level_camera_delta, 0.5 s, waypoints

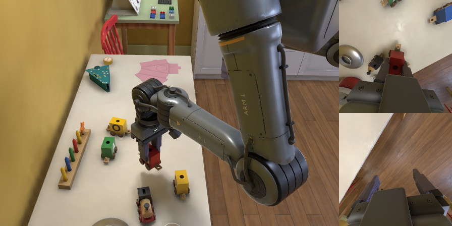R 256 635 1042, 0 100 0, 64 0 77, 94. L -40 676 638, 0 100 0, 74 0 67, 34. Base. Camera 800, 2 64 77, 100 -2 0

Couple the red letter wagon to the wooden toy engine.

R500500500 L471515474500558499494 B500500500
